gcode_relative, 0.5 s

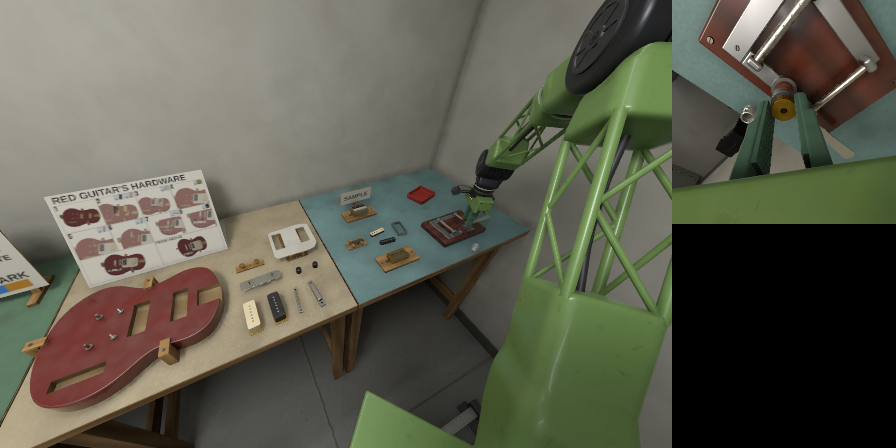R 826 44 71, 0 0 -100, 96 27 0, 23. Base. Camera 17 230 635, 69 31 -65, 41 -91 0

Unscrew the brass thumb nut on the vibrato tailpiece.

G91 G1 X0.0 Y0.0 Z0.0 A0.0 B0.0 C41.4 S0.0
